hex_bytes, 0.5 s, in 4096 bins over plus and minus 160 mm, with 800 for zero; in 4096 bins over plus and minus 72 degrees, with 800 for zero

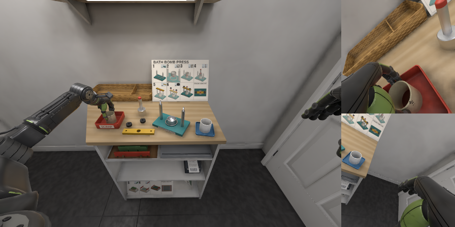R 334 191 193, 0 100 0, 30 0 95, 96, tips 15 -12 123, 21 106 124, 4 106 125, -13 107 122, -28 104 102. L -358 436 577, 0 100 0, 0 0 -100, 55, tips 15 -10 124, 24 -80 125, 6 -79 125, -10 -43 56, -22 -41 51. Camera 494, 0 60 80, 100 0 0

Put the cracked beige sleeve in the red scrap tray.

8008048018008008000008008008008008008008008008008008008008008008007FB7FB80480080080029480189480180373C80080072F80080781984D80681D846
